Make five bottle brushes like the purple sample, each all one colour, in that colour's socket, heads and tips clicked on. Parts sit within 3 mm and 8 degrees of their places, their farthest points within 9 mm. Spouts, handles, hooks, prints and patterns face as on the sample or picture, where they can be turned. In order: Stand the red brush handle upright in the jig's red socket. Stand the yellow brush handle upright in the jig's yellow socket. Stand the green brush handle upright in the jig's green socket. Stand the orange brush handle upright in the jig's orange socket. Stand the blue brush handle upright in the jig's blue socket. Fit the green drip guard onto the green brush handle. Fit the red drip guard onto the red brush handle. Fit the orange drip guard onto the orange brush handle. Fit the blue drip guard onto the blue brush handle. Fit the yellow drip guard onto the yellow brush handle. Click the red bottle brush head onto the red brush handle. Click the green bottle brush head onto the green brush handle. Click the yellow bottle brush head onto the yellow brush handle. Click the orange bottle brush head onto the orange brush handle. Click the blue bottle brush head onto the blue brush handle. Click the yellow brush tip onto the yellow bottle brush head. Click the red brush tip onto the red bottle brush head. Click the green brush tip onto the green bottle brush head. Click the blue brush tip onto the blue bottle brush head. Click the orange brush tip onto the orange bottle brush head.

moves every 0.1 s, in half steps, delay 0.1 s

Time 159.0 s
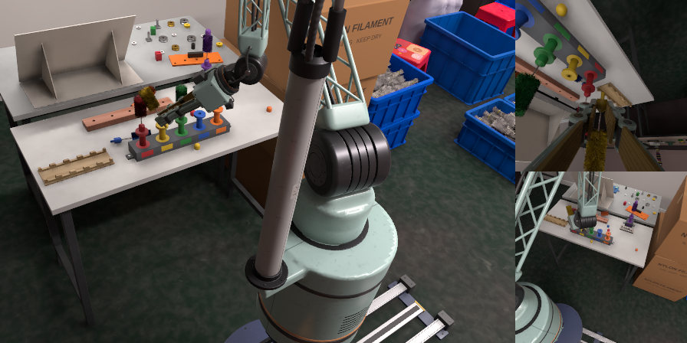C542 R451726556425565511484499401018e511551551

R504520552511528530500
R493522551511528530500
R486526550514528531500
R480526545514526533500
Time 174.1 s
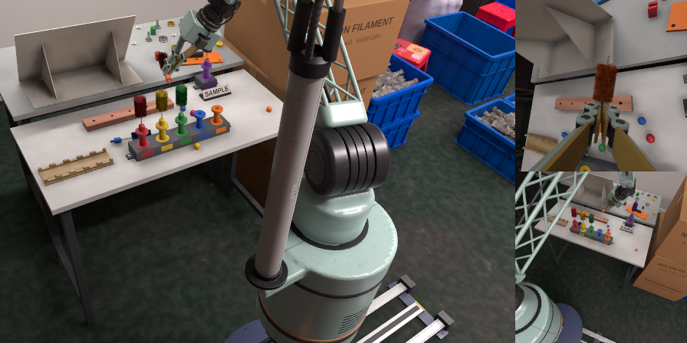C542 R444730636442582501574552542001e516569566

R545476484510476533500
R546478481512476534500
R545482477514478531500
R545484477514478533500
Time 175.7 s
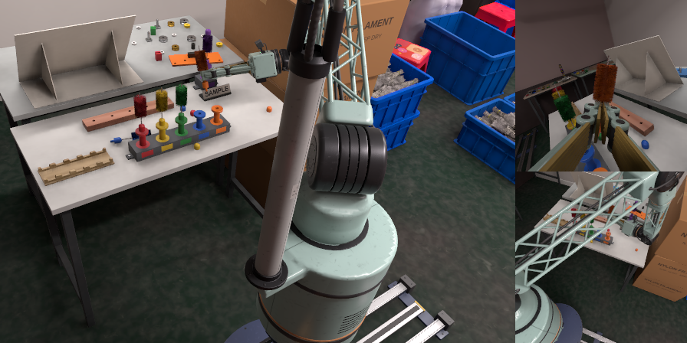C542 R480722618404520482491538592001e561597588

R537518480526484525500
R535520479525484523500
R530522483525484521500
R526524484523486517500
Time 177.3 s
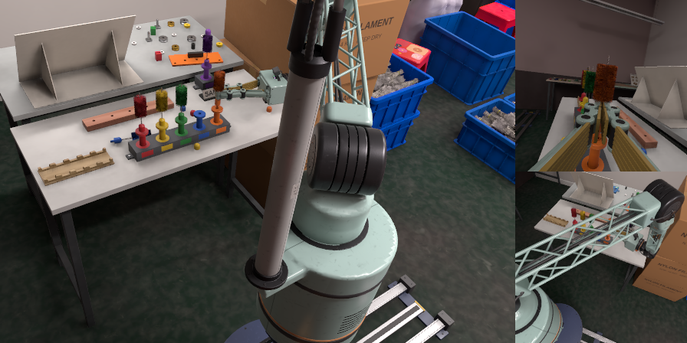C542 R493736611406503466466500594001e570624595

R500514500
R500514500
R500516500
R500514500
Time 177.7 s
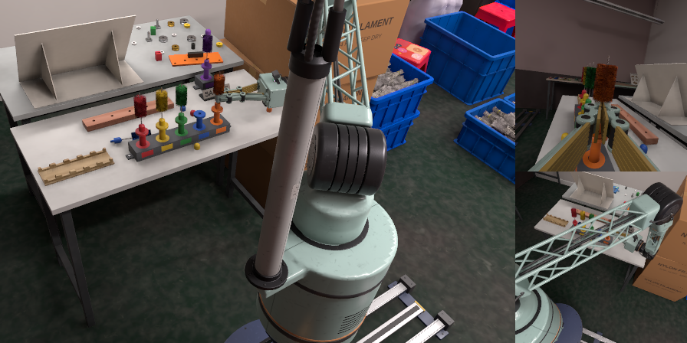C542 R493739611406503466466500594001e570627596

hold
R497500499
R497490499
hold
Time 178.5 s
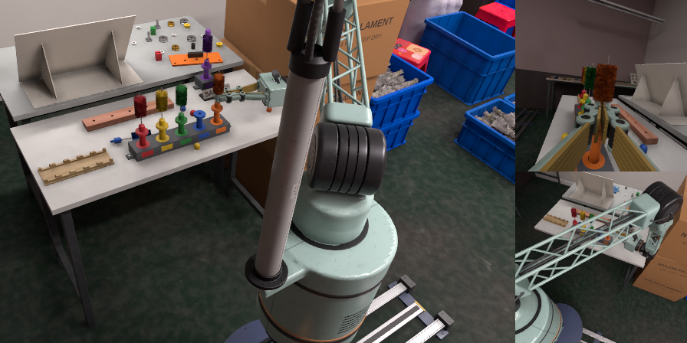C542 R493738611406503466466500594001e569626595

R500506500
R500510500
R500510500
hold
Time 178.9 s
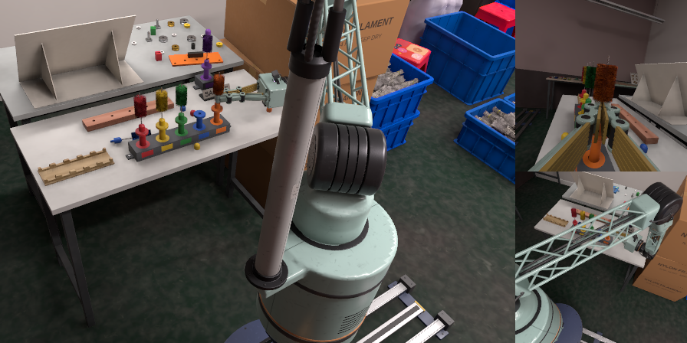C542 R493739611406503466466500594001e569627596

hold
R500500500500500500510
R500500500500500500509
hold
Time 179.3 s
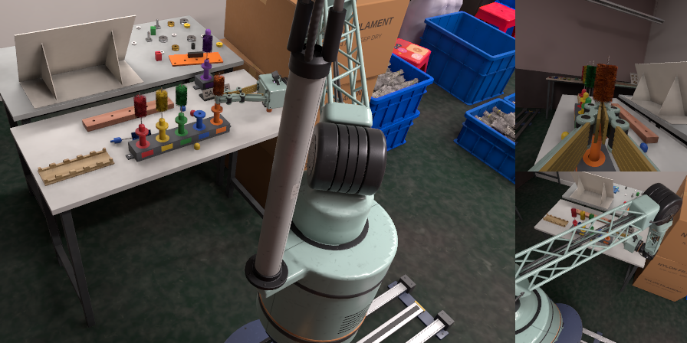C542 R493740611406503466466500594001e570628596

hold
hold
hold
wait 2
R517500506500500500515
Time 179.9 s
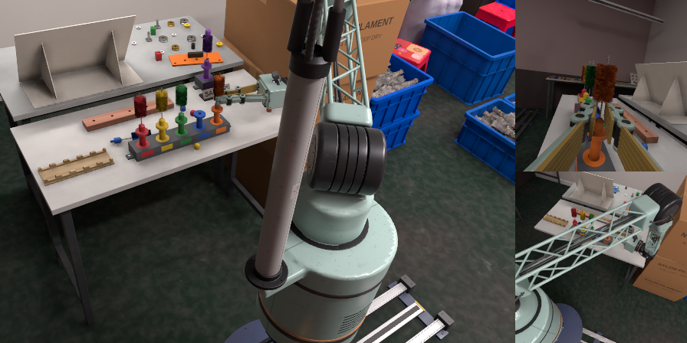C542 R493740611406503466466500594015e570628596

R536498512
R560486519499502496500
R567468520498506490500
R561440514500510483500
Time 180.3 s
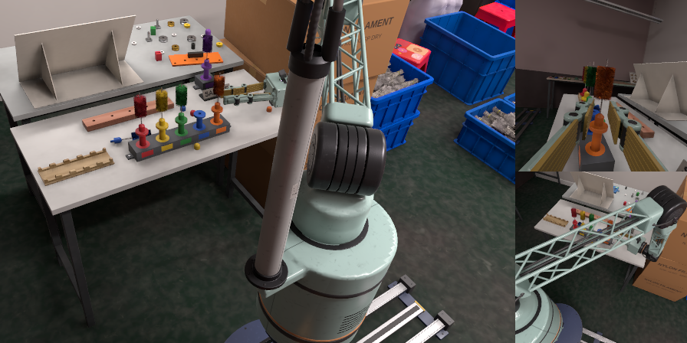C542 R501738614406504467467501595030e575627595

R543420506501512478500
R520408497499510475500
R502406493499508475500
R481406490497506475500
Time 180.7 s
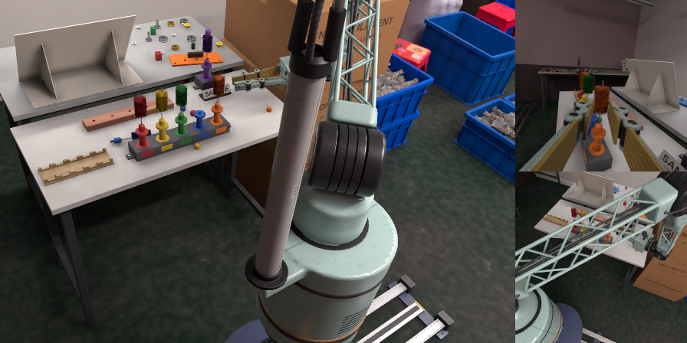C542 R509722615405518476477506597030e582603588

R464410488497506474500
R446418492497506474500
R421436495498504471500
R401460498498502471500
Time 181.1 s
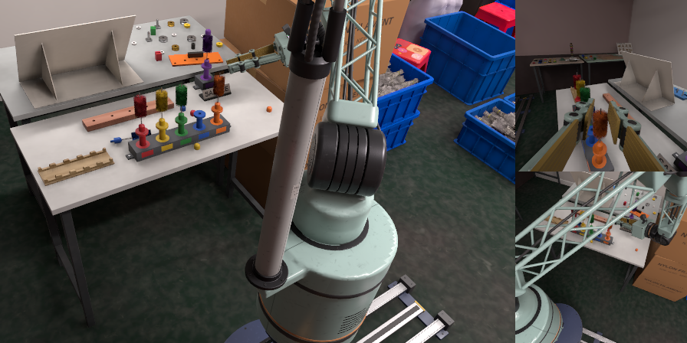C542 R500705613408535482485511598030e575573576

R389488500497502469500
R389510500498502471500
R391528499500500470500
R394540494501498468500
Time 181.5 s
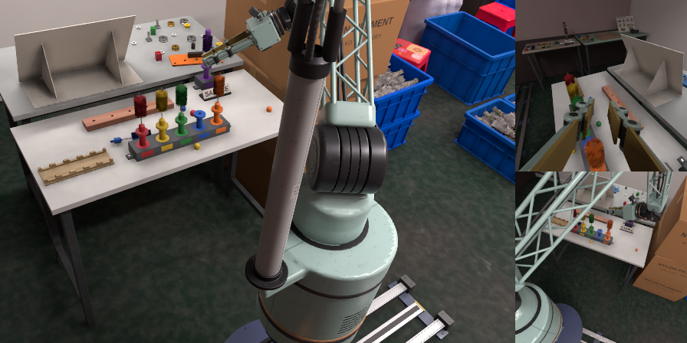C542 R478703613417553481488516598030e555559567

R396546489503496467500
R399550486503496467500
R403554480505494466500
R406554475507492466500
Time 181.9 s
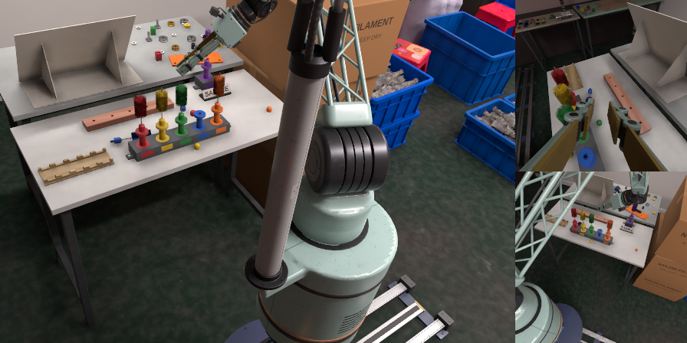C542 R457713610432570478488519598030e533557563

R407558466508490465500
R408558463511488466500
R412560458511486466500
R416558456513486465500
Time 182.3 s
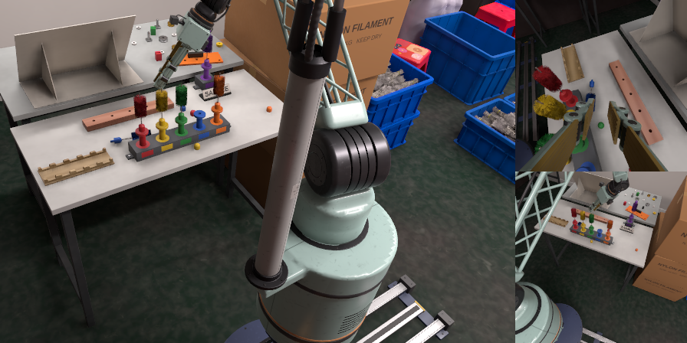C542 R438725603452585477484517597030e510559557

R417560454513486465500
R419562449513484465500
R421566448514484467500
R426564448513488472500
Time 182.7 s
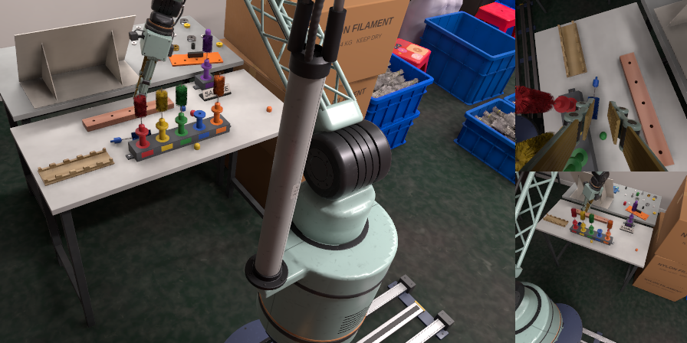C542 R421737594477595479476515596030e487565550

R435560451510492481500
R449556459507494489500
R467548467
R477536479502500499500
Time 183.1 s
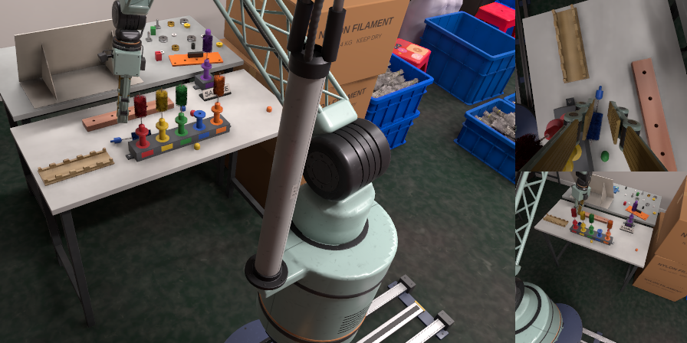C542 R409749585491598484472513595030e468574542

R490526489
R496516495501500502500
hold
hold
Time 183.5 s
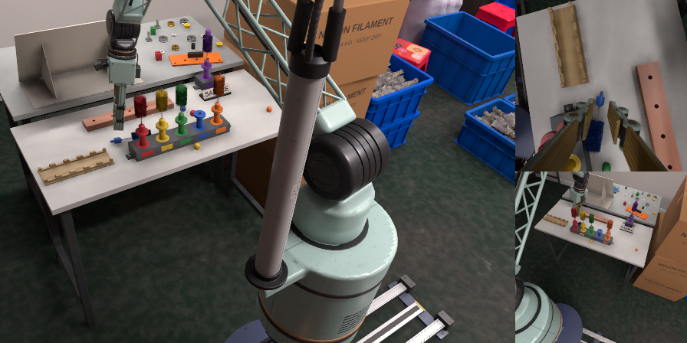C542 R407754582491598484472513595030e463578541

R500500500
hold
R500506500
R502528495501504497500
R503550490501506497500
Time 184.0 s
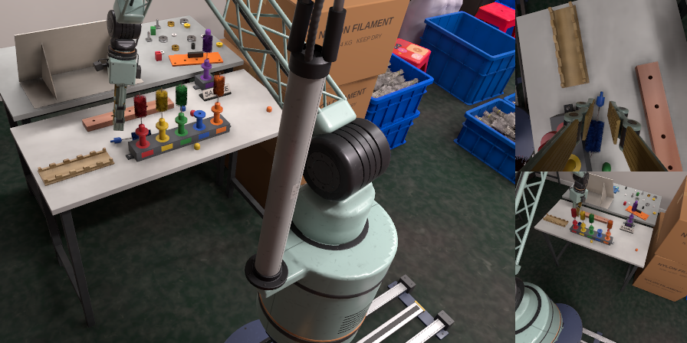C542 R407755582490598484472512595030e464578542

R502564489
R502558493502502499500
R502538495
R501520496
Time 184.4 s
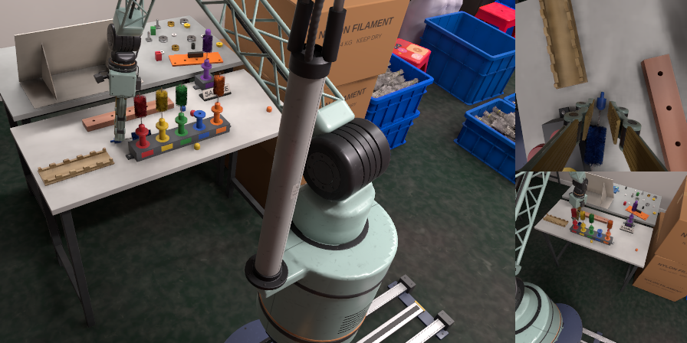C542 R407764581491598485475513596030e460586543

hold
hold
R500500500
hold
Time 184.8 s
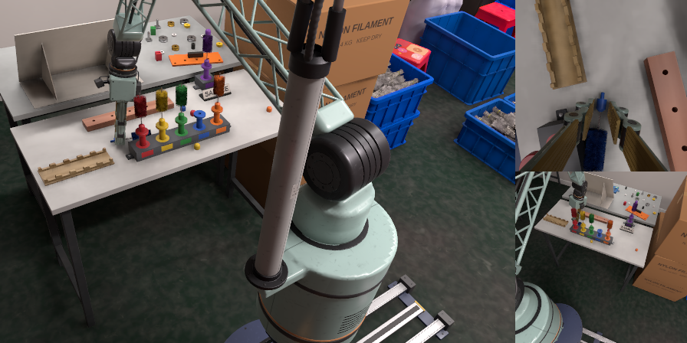C542 R407768580491599486475512596030e459587544

R500500500500500500470
hold
R500500500
hold
hold
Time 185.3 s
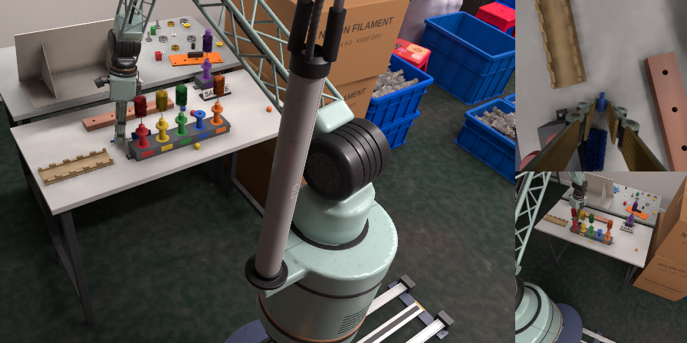C542 R407768580491599486475512596020e459587544

hold
hold
hold
hold
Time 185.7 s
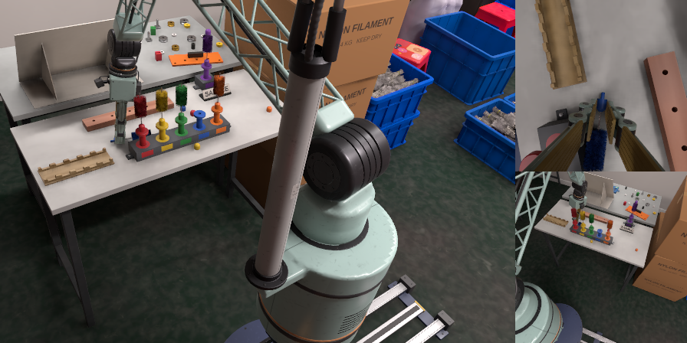C542 R407768580491599486475512596018e459587544

hold
R501482502
R499462504
R499434509506496498500
R500422511512492493500
